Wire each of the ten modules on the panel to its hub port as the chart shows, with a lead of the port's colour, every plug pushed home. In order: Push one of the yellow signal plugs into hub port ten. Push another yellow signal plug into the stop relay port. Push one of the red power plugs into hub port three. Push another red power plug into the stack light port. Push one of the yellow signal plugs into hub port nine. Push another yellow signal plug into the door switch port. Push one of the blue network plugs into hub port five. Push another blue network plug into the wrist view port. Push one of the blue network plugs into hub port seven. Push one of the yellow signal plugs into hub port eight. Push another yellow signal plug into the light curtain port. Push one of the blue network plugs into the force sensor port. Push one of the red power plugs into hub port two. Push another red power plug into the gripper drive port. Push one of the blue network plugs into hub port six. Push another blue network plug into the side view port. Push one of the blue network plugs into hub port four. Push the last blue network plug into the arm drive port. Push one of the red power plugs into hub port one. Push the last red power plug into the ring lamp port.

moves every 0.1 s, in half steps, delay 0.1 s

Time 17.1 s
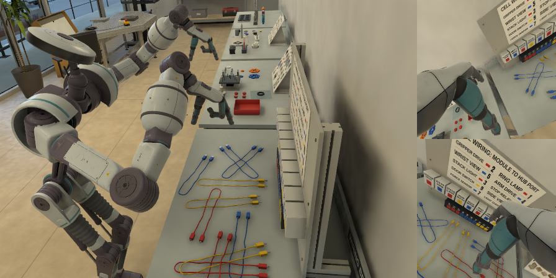C531 R495648530500600500599500488085t521486652i522629653m508554593e436659444 L485633688501600500401501513085t521514652i522371653m508446593e382651736

R527540514489478500500t500508501i500488501e489476480
R537556521487468499500t500509501i500489500e486472476
R546574525484460497500t500510500i500490500e490496487
R551582529481454494500t500510500i500490500e496518500
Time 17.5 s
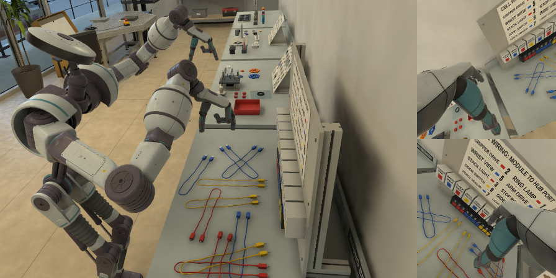C531 R501658533501600491600500507067t522496653i522612655m508554593e434655440 L485634688501600500401501513085t521514652i522371653m508446593e382651736

R552590532481452494500t500510500i500490500e498534505
R552592532482450492500t500510500i500490500e499552513
R550590531483450488500t500511500i500489500e497558512
R549590528484450486500t500511500i500489500e493550506
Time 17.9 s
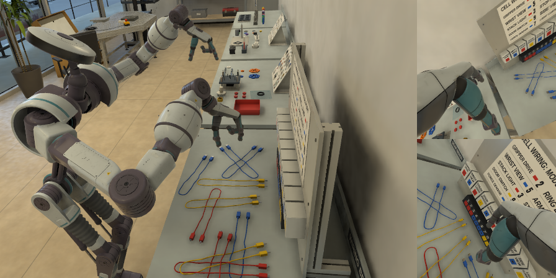C531 R511674539509597479593499538050t522507653i522601655m508554593e434661442 L485633688501600500401501513085t521514652i522371653m508446593e382651736

R550590526485450485500t500511500i501489500e490542502
R548590526486452483500t500510500i501490500e488540501
R548592526487452481500t500510500i501490500e487540501
R548592526489450480500t500510500i500495500e485540500
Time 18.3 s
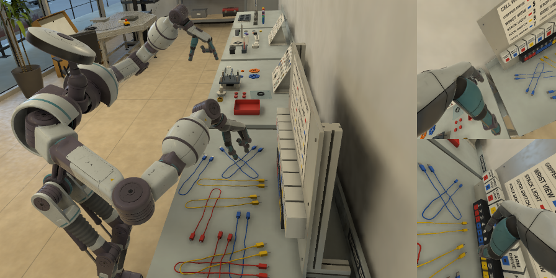C531 R523695545530592473570498571027t522523653i523586655m508554593e434670444 L485633688501600500401501513085t521514652i522371653m508446593e382651736

R547592523492450479500t500510500i500495500e485538500
R547592523492450479500t500510500
R546592520495452478500t500504499i501493499m500500499
R545588518496454479500t500499500i500499500m500500499
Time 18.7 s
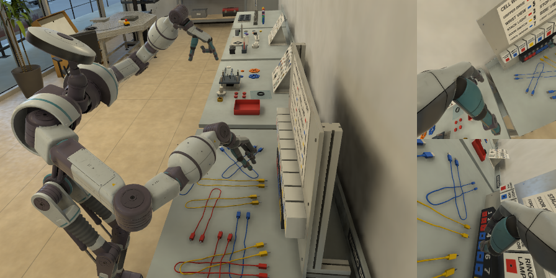C531 R535714551551584481539496592012t522535653i523579655m508554593e431677445 L485633688501600500401501513085t521514652i522371653m508446593e382651736

R537580514499462482500t500501500m500499500
R528564510499470487500t500505499i500496499m500500499
R517542506500482491500t501514496i502487496m500500496
R508524501502492495500t500501500i500502500m500500501
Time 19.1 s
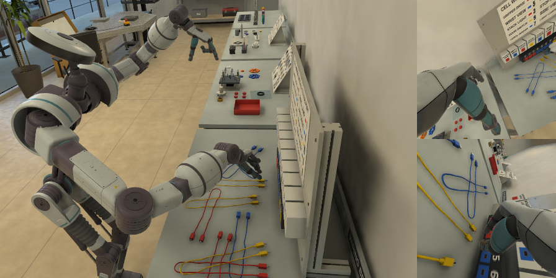C531 R542728554562578494516495599009t522536653i524577655m508554592e431682447 L485633688501600500401501513085t521514652i522371653m508446593e382651736

R501512503m500500502
hold
hold
hold
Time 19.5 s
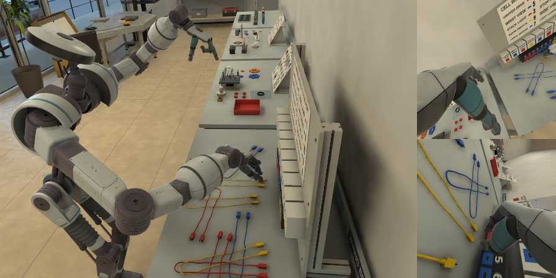C531 R543732555564576497513493599009t522537653i524579654m509554593e430683447 L485633688501600500401501513085t521514652i522371653m508446593e382651736

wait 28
R501508498498500499500
R501516498
R502528496
R502534495
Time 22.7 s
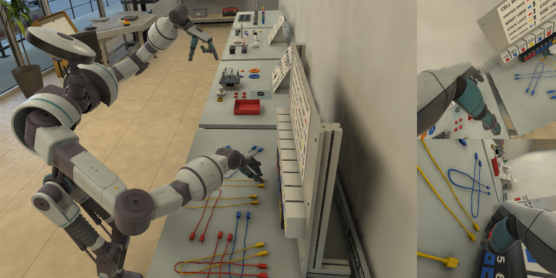C531 R543734555565576496513494599009t522537653i524579654m509554593e430684447 L485633688501600500401501513085t521514652i522371653m508446593e382651736

R500538496e499508502
R499534497e499508502
R501522498
R501514498
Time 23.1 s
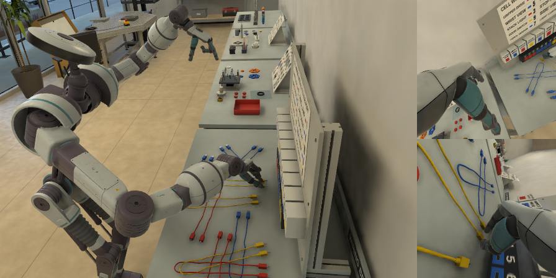C531 R543741554565576496513494599009t522537653i524579654m509554593e430686448 L485634688501600500401501513085t521514652i522371653m508446593e382651736

hold
hold
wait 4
R498500499
hold
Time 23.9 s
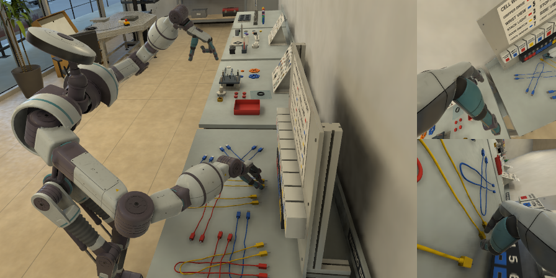C531 R543742554565576496513494599009t522537653i524579654m509554593e430687448 L485633688501600500401501513085t521514652i522371653m508446593e382651736

hold
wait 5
R500502500
R500506500
R500508500
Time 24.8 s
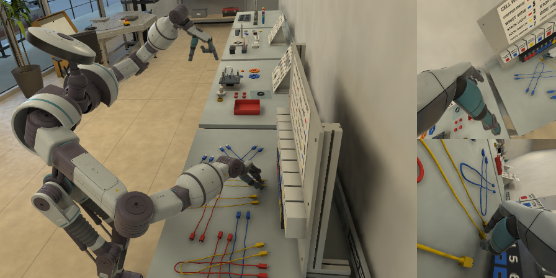C531 R543743554565576496513494599009t522537653i524579654m509554593e429687448 L485633688501600500401501513085t521514652i522371653m508446593e382651736

R500506500
R500504500
R500506500
R500506500
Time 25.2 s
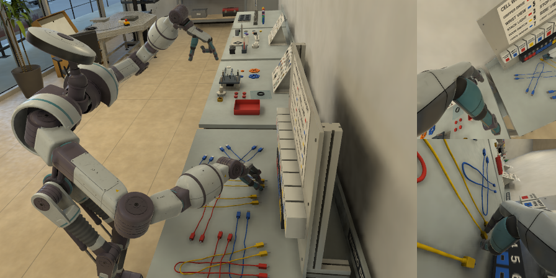C531 R543744554565576496513494599009t521537653i524579654m509554593e429688448 L485633688501600500401501513085t521514652i522371653m508446593e382651736

R500500500
Rt501500501
hold
hold
hold
